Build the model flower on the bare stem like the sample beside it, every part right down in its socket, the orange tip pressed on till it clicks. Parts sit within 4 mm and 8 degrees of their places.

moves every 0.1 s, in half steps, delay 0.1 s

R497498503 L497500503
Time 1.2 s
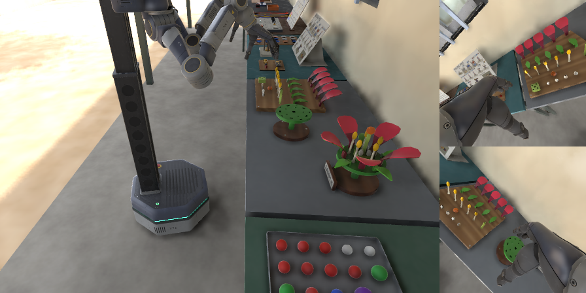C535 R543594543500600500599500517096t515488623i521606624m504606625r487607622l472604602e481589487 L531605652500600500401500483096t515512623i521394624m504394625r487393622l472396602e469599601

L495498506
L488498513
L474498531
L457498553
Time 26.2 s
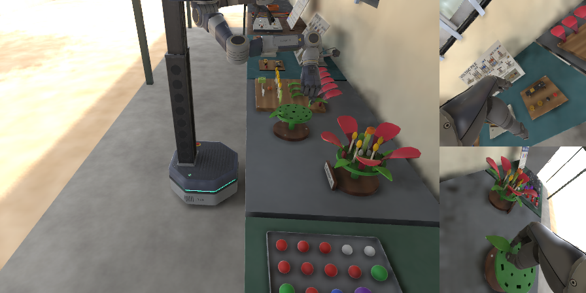C535 R596634516501600501492501400002t515535624i516559625m507545562r490543556l478542551e519586538 L570603740500600500400500509096t515512623i521394624m504394625r487393622l472396602e561553674

R499514499
hold
hold
R499498504
hold
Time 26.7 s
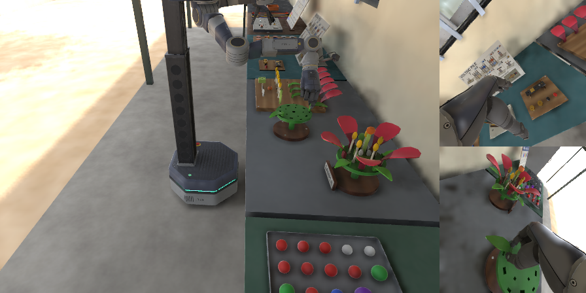C535 R596637515501600500492500400002t515535624i516559625m507545562r490543556l478542551e518587539 L570603740499600500400499509096t515512623i521394624m504394625r487393622l472396602e561553674

hold
R497498503
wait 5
Rt502511497
R499496504
hold
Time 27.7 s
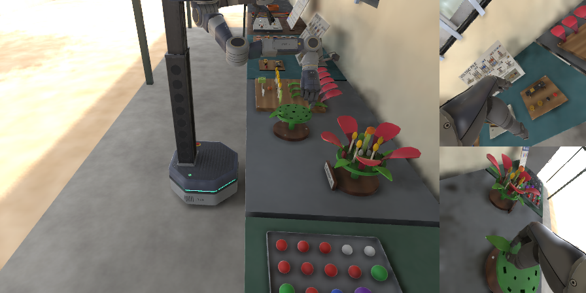C535 R596637515501600500492500400002t515535624i516559625m507545562r490543556l478542551e518588539 L570603740499600500400499509096t515512623i521394624m504394625r487393622l472396602e561553674

hold
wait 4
R499502501498500496500
R500504503497502494500
R499506501
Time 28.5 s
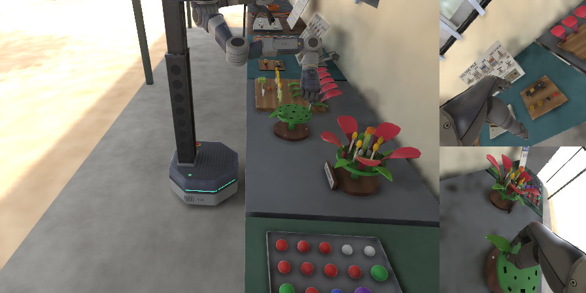C535 R596637515502600500492500400002t516535624i516559625m507545562r490543556l478542551e518588539 L570603740499600500400499509096t515512623i521394624m504394625r487393622l472396602e561553674

R496506502497500497500
R493506502496502493500
R493506504492504488500
R493502504495502490500
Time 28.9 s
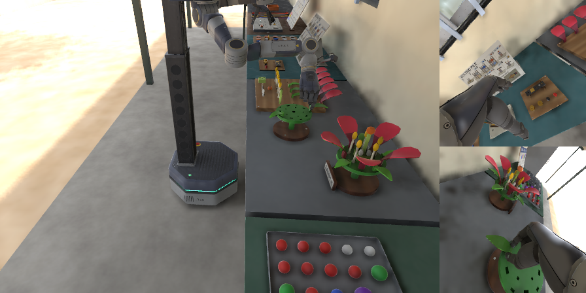C535 R596639515506600498490498400002t516535624i516559625m507545562r490543556l478542551e516590539 L570603740499600500400499509096t515512623i521394624m504394625r487393622l472396602e561553674

R496500504
hold
hold
hold
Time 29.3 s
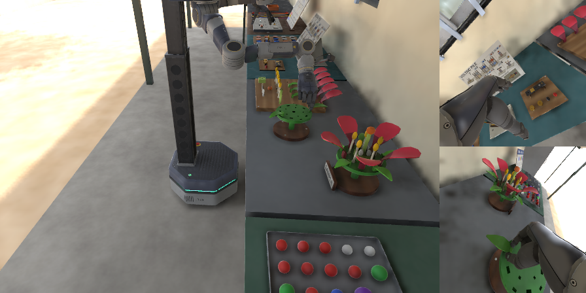C535 R596639516510599496489497401002t516535624i516559625m507545562r490543556l478542551e514591538 L570603740499600500400500509096t515512623i521394624m504394625r487393622l472396602e561553674

hold
hold
R497504500
R497510500500498497500
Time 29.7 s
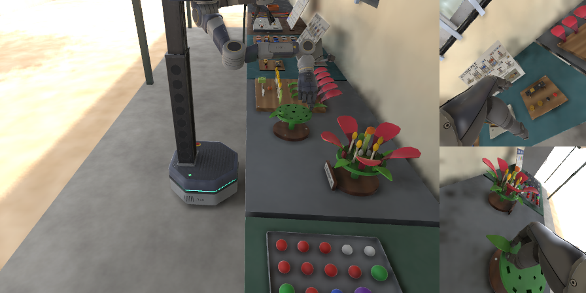C535 R596639516510599496489497401002t516535624i516559625m507545562r490543556l478542551e514591538 L570603740499600500400499509096t515512623i521394624m504394625r487393622l472396602e561553674

R496512502500496497500
R497508503
R499504501500498500500
hold
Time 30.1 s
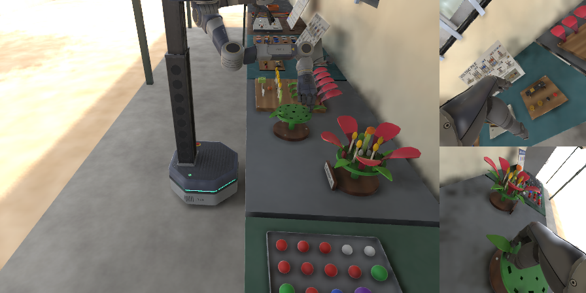C535 R596642516511599496491497400002t516535624i516559625m507545562r490543556l478542551e513593538 L570603740499600500400499509096t515512623i521394624m504394625r487393622l472396602e561553674

hold
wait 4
Rt501506498i501495498
Rt500499500i500499500
Rt500498500i500501500
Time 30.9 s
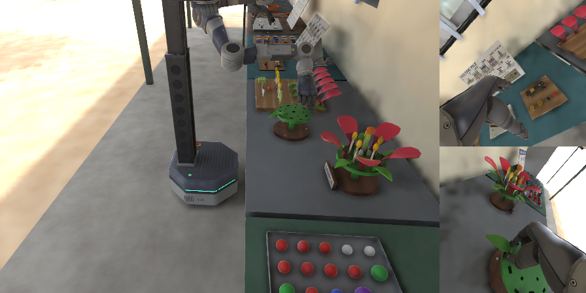C535 R596642515511599496492497400003t516535624i516559625m507545562r490543556l478542551e513593538 L570603740499600500400499509096t515512623i521394624m504394625r487393622l472396602e561553674

R497496503t500497500i500503500
R497488503t500497500i500504500e501490496
R499476501t500494500i499506500m500500502r500499502l500499501e503484494
R497460506m500499507r500496503l501498505e505480494
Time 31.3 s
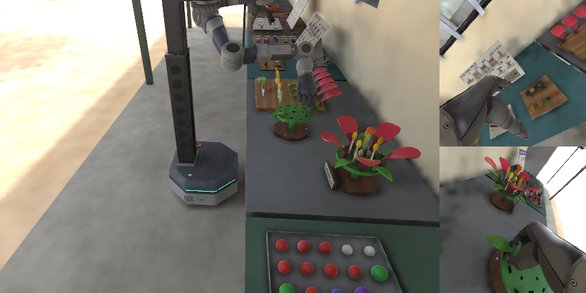C535 R596641516511599496492497400007t516531624i516562625m507545562r490543556l478542551e513592538 L570603740499600500400499509096t515512623i521394624m504394625r487393622l472396602e561553674

R498448514m500498508r500499505l500499503
R499460537501500501500m499499506r500499503l501498503
R501478564502500504500m499501504r500501505l501498503
R502492592502500507500m500500502e535502519
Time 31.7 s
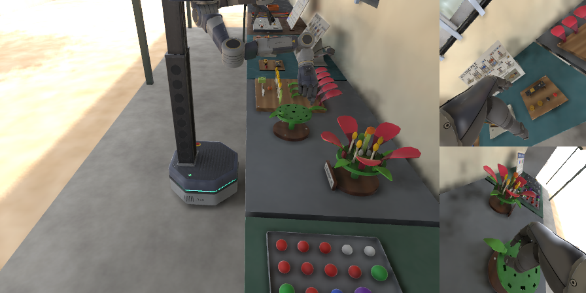C535 R596633519511599496492497400013t516527624i515567625m507543570r490541560l478540555e514588537 L570603740500600500400500509096t515512623i521394624m504394625r487393622l472396602e561553674

R503496612502500507500m500500502r500501503l500500502e543502524
R500498620502500507500m500500502r500500502l500500502e549508532
R499500622503500508500e554510539
R500508620503500508500l500500501e557510545
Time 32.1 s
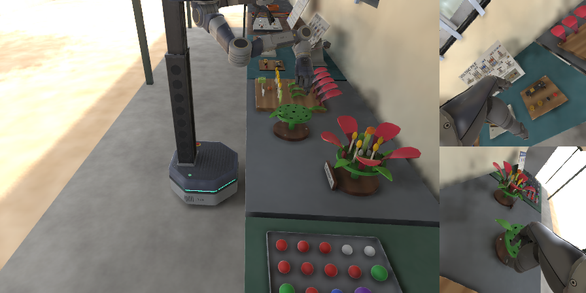C535 R596632541506600497492498400014t516527624i515567625m506543573r490541564l479539558e522590542 L570603740499600500400499509096t515512623i521394624m504394625r487393622l472396602e561553674

R501520619503500508500m500500501r500499501e558512552
R501542619503500508500e556514557
R501564619503500508500e552520565
R500580612503500508500e544530571
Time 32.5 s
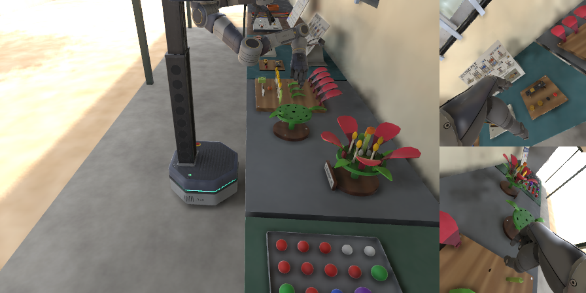C535 R596637568500600499492499400014t516527624i515567625m506543574r490540566l478539559e534592552 L570603740499600500400499509096t515512623i521394624m504394625r487393622l472396602e561553674

R499584598502500507500e534536572
R498578569502500504500e519534559
R499566540e509526541
R498544517501500501500e502514521
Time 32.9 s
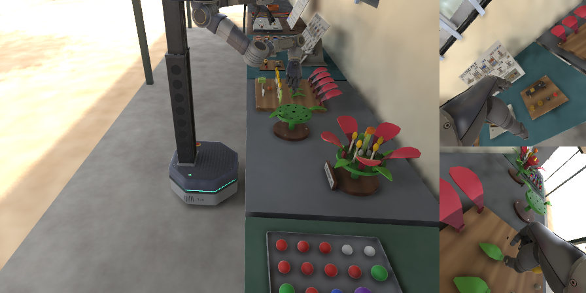C535 R596654589494600500492500400014t516527624i515567625m506543574r490540566l478539559e541599567 L570603740499600500400499509096t515512623i521394624m504394625r487393622l472396602e561553674

R499522504
hold
hold
R497498500
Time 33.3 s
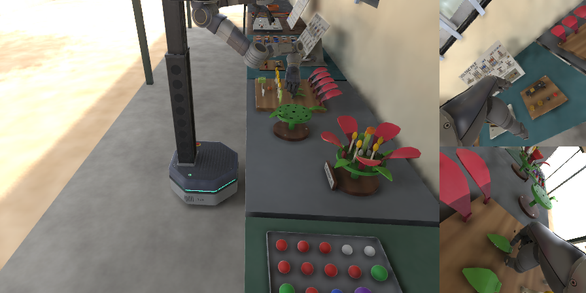C535 R596661591494600501492500400014t516527624i515567625m506543574r490540566l478539559e541602570 L570603740499600500400499509096t515512623i521394624m504394625r487393622l472396602e561553674

hold
hold
hold
R499498499
hold
R499500499
hold
hold
R497498500
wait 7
Rt499505500i500496500
R497500500
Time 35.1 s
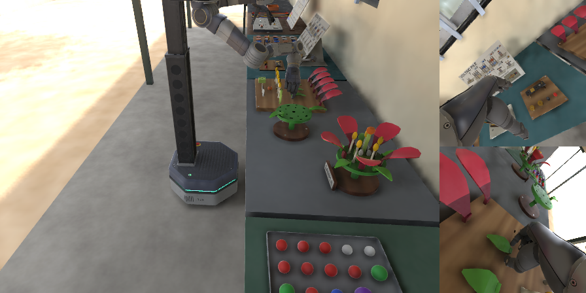C535 R596661590494600501492500400014t516527624i515567625m506543574r490540566l478539559e541602569 L570603740499600500400499509096t515512623i521394624m504394625r487393622l472396602e561553674

Rt499505500i500496500
Rt500505500i500495500
Rt500505500
Rt500505500i500495500
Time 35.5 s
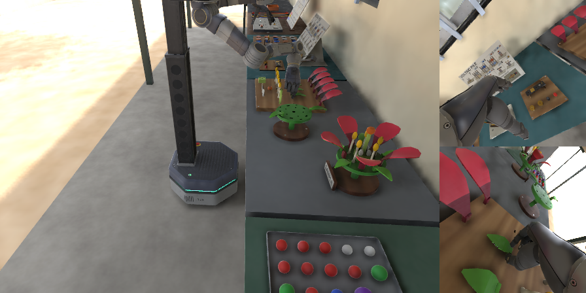C535 R596661590494600501492500400006t515532625i515562625m506543574r490540566l478539559e541602569 L570603740499600500400499509096t515512623i521394624m504394625r487393622l472396602e561553674

Rt500500499i500495500
Rt501504499i501496499
Rt501509497i501493497m500500498r500500498l500501498
R500498500t502514496i502490496m500500497r500500497l501501497
